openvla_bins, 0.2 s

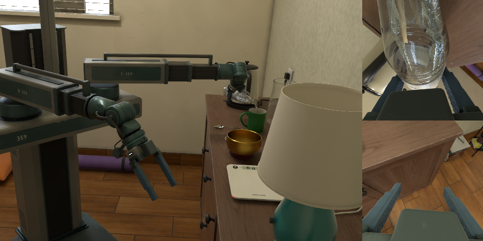R -49 189 1030, 50 86 -4, -54 28 -79, 80. L 259 -130 1809, 5 33 94, -73 66 -19, 60. Camera 1446, 5 -93 -36

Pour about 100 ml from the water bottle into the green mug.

128 128 128 128 128 128 255 128 127 128 129 128 128 179
